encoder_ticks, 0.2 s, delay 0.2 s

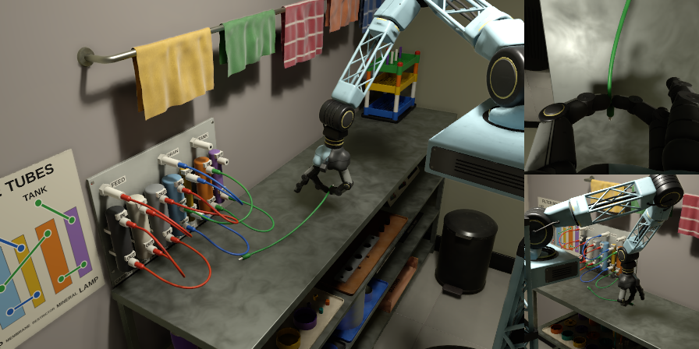R joints 36 68 43 123 -102 39 70, 578 24 70, 8 1 -100, 96 26 8, 1, tips 0 -14 158, 30 99 174, 0 10 160, -30 99 175. Torso joints 747. Base. Camera -222 1161 867, 62 -64 -46, -73 -68 -4
2461,2823,2541,3446,891,2488,2842,1,0,-14,158,30,99,174,0,10,160,-30,99,175,747,0,0,2048

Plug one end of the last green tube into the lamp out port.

2496,2699,2539,3566,899,2414,2536,0,0,-7,154,30,96,176,0,-1,153,-30,96,176,746,0,0,2048
